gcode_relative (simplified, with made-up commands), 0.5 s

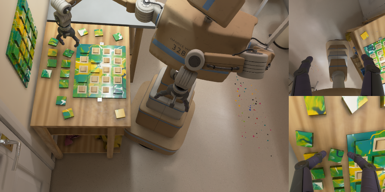R 131 -667 55, 0 2 -100, -26 97 2, 55, tips 0 -36 146, 0 36 146. L 346 -3 295, 0 0 -100, 0 -100 0, 126, tips 0 75 146, 0 -74 147. Base. Camera 892 -63 1328, -45 -6 -89, -38 92 14

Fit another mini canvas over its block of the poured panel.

T1 G91 G1 X-0.7 Y-94.2 Z-5.2 A-0.1 B0.0 C-5.8 S55.5
T2 G91 G1 X0.6 Y0.0 Z-0.1
